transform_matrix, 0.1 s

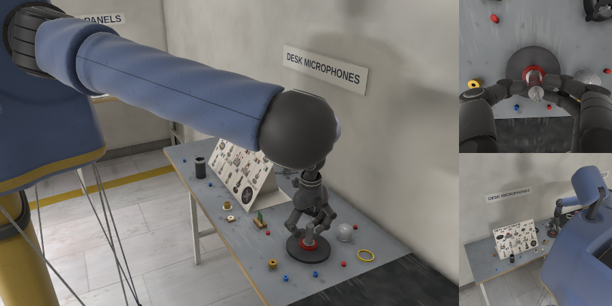R 638 -502 67, 7 -1 -100, 98 -20 7, 25, tips 0 -26 158, 15 22 160, -15 23 160. Base. Camera -54 -1106 797, 50 74 -45, 82 -57 -3
matrix: 0.205 0.976 0.070 0.638 0.979 -0.205 -0.007 -0.502 0.007 0.070 -0.998 0.067; gripper: 0.025; thumb: 0.000 -0.026 0.158; index: 0.015 0.022 0.160; middle: -0.015 0.023 0.160
base: 0.000 0.000 0.000

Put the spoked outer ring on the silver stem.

matrix: 0.200 0.977 0.069 0.638 0.980 -0.200 -0.007 -0.502 0.007 0.069 -0.998 0.069; gripper: 0.030; thumb: 0.000 -0.029 0.159; index: 0.015 0.028 0.160; middle: -0.015 0.028 0.160
